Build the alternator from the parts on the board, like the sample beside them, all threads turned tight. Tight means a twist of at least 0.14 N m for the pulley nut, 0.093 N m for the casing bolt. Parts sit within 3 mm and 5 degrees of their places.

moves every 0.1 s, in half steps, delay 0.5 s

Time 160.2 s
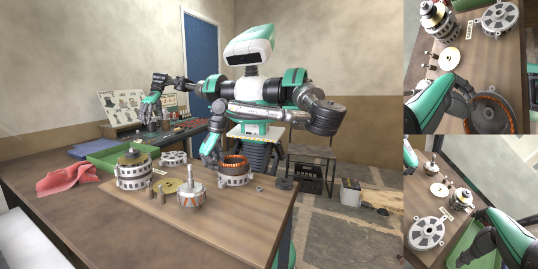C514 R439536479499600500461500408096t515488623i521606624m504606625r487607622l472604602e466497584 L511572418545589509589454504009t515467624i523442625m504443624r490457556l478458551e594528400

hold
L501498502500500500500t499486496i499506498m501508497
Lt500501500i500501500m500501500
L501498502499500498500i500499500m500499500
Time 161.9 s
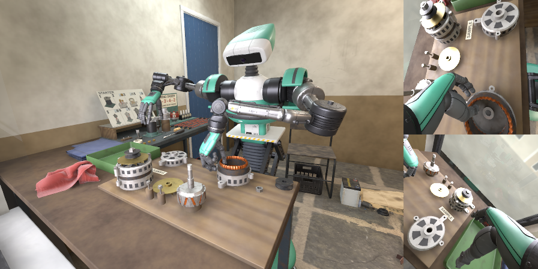C514 R439536479499600500461500408096t515488623i521606624m504606625r487607622l472604602e466497584 L511572418545589509589454504028t515475624i524432625m506432626r490459563l478461557e594528400

L502492499499500503500
L502486499500500504500
L502478499
L500470500501498502500
L499464498503496503500
L498466490507490506500
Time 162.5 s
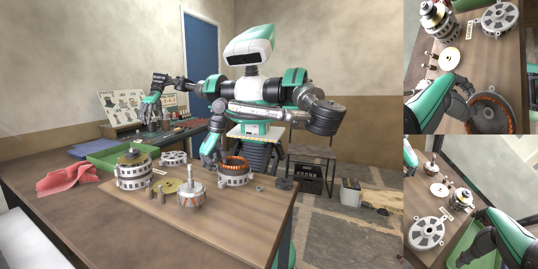C514 R439536479499600500461500408096t515488623i521606624m504606625r487607622l472604602e466497584 L511571418545589509589455504028t515475624i524432625m506432625r490459565l478461559e594528400

L495472476510484513500
L491482465514478518500
L489490461514474520500
L490498463514474520500
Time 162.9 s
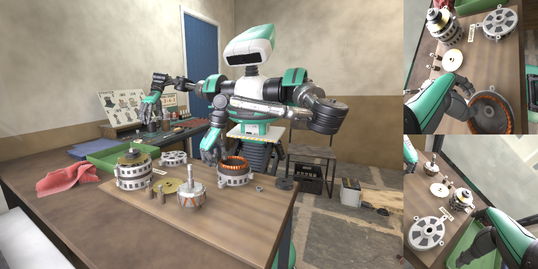C514 R440536479499600500461500408096t515488623i521606624m504606625r487607622l472604602e466497584 L511567418543590509590457505028t515475624i524432625m506432625r490459565l478461559e595527400

L491500467513476523500
L496502474513478523500
L499500481510480520500
L499500487507486512500
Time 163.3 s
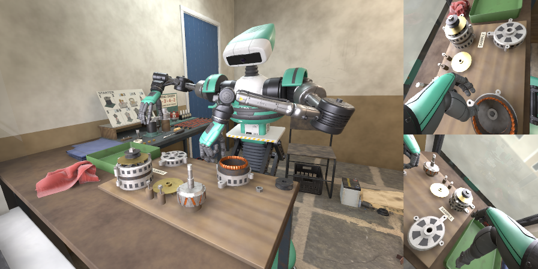C514 R440536479499600500461500408096t515488623i521606624m504606625r487607622l472604602e466497584 L510562414532592521593465513028t515475624i524432625m506432625r490459565l478461559e598527399

L499500496502494506500
L498500501501498502500
hold
hold
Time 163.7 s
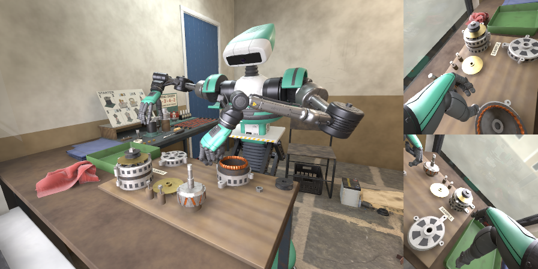C514 R439536479499600500461500408096t515488623i521606624m504606625r487607622l472604602e466497584 L507562408513593534594477526028t515475624i524432625m506432625r490459565l478461559e606530399

L502500499t500501500i500498501
Lt500509502i499489503m499508494
Lt500522502i497476502m499519478
Lt500531499i493470498m500523461
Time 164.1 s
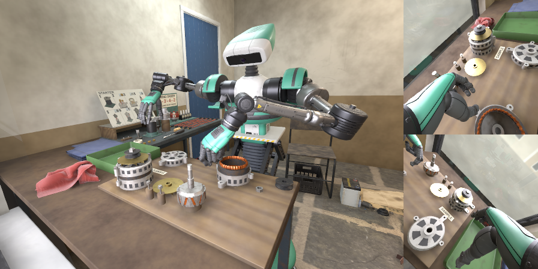C514 R439536479499600500461500408096t515488623i521606624m504606625r487607622l472604602e466497584 L507562407507593536593481530028t515475624i524432625m506432625r490459565l478461559e609532400

Lt500527497i493476496m501514461
Lm501504475
Li498495498m501500489
Lm500500496
hold
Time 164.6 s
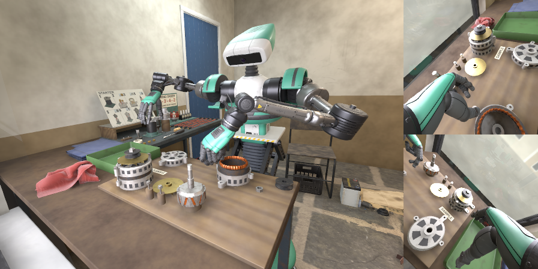C514 R440536479499600500461500408096t515488623i521606624m504606625r487607622l472604602e466497584 L507562407508593536593481530039t515485626i523419628m505443616r490459565l478461559e609532400

Rm500499500
Ri498500500m500488501r500494501l500499500
Ri496500500m500457488r500467498l502482507
Ri495500500m501443464r502439474l505451500
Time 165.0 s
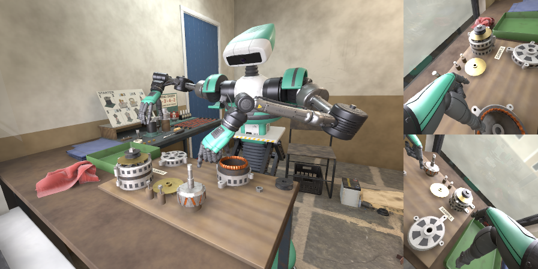C514 R440536479499600500461500408096t515488623i521606624m504606625r487607622l472604602e466497584 L507562407508593536593481530071t515511623i516395624m506456576r490459565l478461559e609532400

Rm502459455r502447453l507439474
Ri498500500m502482467r504473453l505458452
Rm501496487r501494475l503486463
Rm500498493l500500482
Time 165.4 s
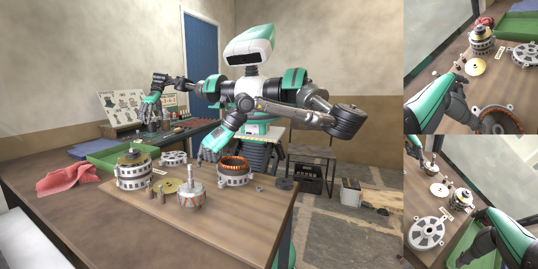C514 R440536479499600500461500408096t515488623i520606624m504597626r487602622l472602603e466497584 L507562407508593536593481530071t515512623i516394623m506457575r490459565l478461559e609532400

Rr500500498l500501496
Rm500500497r500500498l500501497
R503500497499502498500t500504501i500497501r500501496l501501498 L499494498501500502500t500492501i499510502
R507504484499506496500t500509502i500491502 L497482493504498505500t500487501i499516502
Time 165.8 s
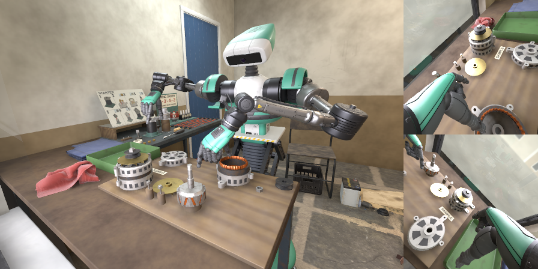C514 R440536479499600500461500408071t515488623i516605624m506544580r490540574l479537570e466497584 L507562407508593536593481530071t515512623i516394623m506457575r490459565l478461559e609532400

R514506469497510493500t500512501i500489501r500500498 L495470483507496508500t500486501i500516501
R520510453494514490500t500513500i500488500 L489462466511494511500t500488500i500512500
R526512440492516486500t500510500i500489500 L480456450511492513500t500488500i500512500
R534516427492518486500t500511500i500488500 L474454435511492513500t500488500i500512500e479484495
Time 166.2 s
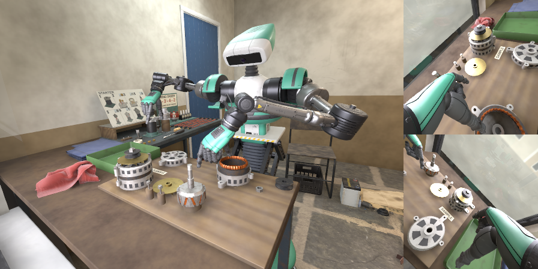C514 R440536479499600500461500408071t515488623i515605624m506543575r490540569l478539560e466497584 L507562407508593536593481530071t515511623i515395624m506457575r490459565l478461559e609532400

R536516415491518488500t500513500i500488500 L469452422511492513500t500488500i500512500e470480495
R540518409491518488500t500511500i500488500 L465452415512494515500t500490500i500505500e458480497
R540518409490518487500t500510500i500489500 L466456414512494515500t500492500i500505500
R542518410490518487500t500508500i500495500 L468464418510492515500t501498499i501506499m500500499
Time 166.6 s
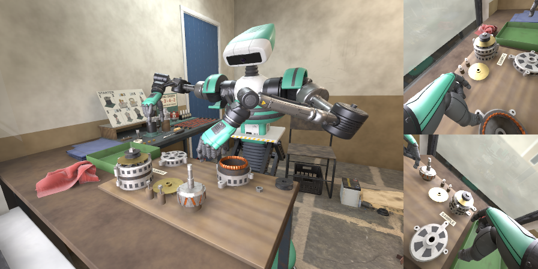C514 R443538472505600497454500411049t515503625i515591625m506544574r490540566l479539559e462499580 L505556402501591542594485532044t515494624i515415625m506457575r490459565l478461559e609531399

R542520410489518489500t500499500i500498500 L471478426510492515500t500501500i500501500m500499500
R542518410489518489500t501511497i501485497m500500498r500500498l500500499 L477502440510494513500t500498500i500502500m500499500
R542518410489518489500t500502500i500498500m501500500r500500499l500500501e493542406 L485522456510494513500t501487498i501512498m500500498r500500499l501500499
R542520410489518489500t501514497i501489497m500500499r500500499l500500499 L492530475509494512500t500498500i500501500m500501500r500501501l501500500
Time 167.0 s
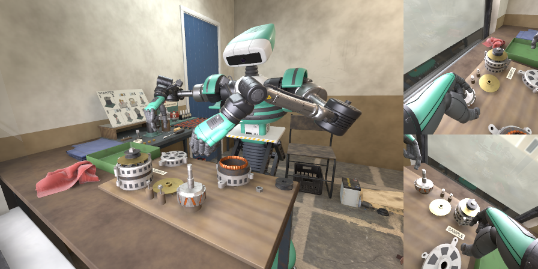C514 R451541454514599490443500418028t515517625i515575625m506544574r490540566l479539559e451511565 L498546386490586549593490535024t515480625i515426625m506457574r490459565l478461559e602528399

R542518410487518490500t499497501i499506501m500500501r500500501l500500501 L500526489506494510500m500500501
R542518410487518490500i499506501 Lr500500501l500500501
R542518410487518490500
R542520410486518492500 L500498500500500500500
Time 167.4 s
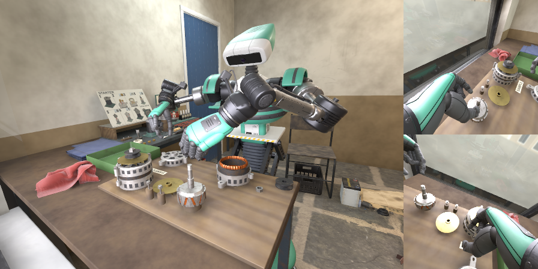C514 R459545435521596481433500426014t516525624i516564624m506544573r490540565l479539559e446524545 L492543373480581555592497539019t515477624i515430625m506456574r490459565l478461559e592525400

R541520413486518492500
R539518418486518491500e532520429
R534516427486518491500e532516438
R528514440486520492500e530516450
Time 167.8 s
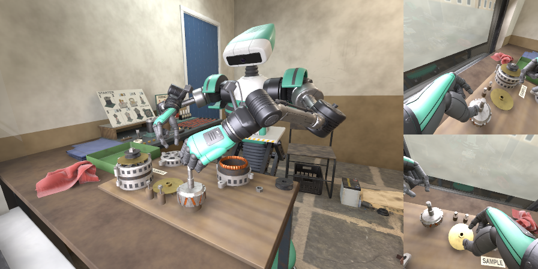C514 R468550416525592471424500435016t515525624i515569625m506543574r490540566l479539560e447532525 L491547370473577558591501542018t515476624i516431625m506456574r490460566l479461560e592529400

R522514453486518492500
R517508466487516494500
R511506479490512495500
R507502491
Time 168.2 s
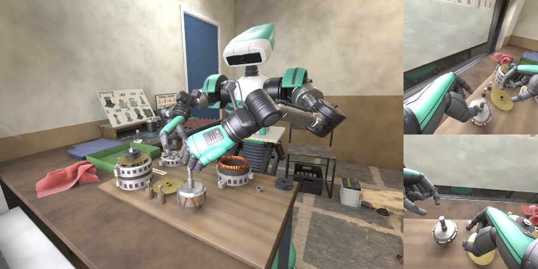C514 R476553397526588460416500446018t515523624i515570625m506544574r490540566l479539560e453538509 L491547370473577558591500541018t515477624i516430625m506456574r490460566l479461560e592529400

hold
hold
hold
hold
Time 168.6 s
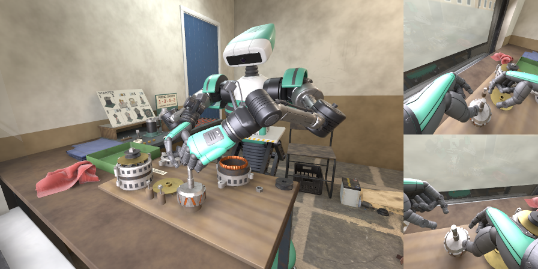C514 R481556388525582449410500456018t515523624i515570625m506544574r490540566l479539560e459541500 L491547370473577558591500541018t515477624i516430625m506456574r490460566l479461560e592529400

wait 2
R502506495 L496506506
R505514490 L494514513
R509524484 L492522518
R510526481 L493526520
R512530480 L491528521
R512530480 L491530521
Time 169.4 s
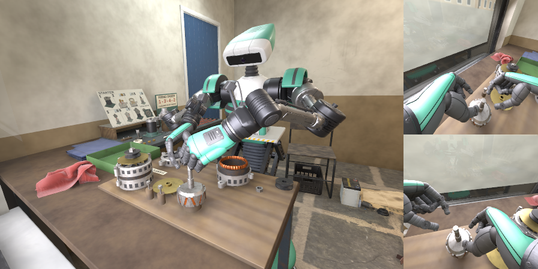C514 R481556387524582447410500457018t515523624i515570625m506544574r490540566l479539560e460542499 L491547370473577558591500541018t515477624i516430625m506456574r490460566l479461560e592529400

R509526484 L493526520
R508520486 L493520516
R505514490 L495514510
R504508494 L497508508
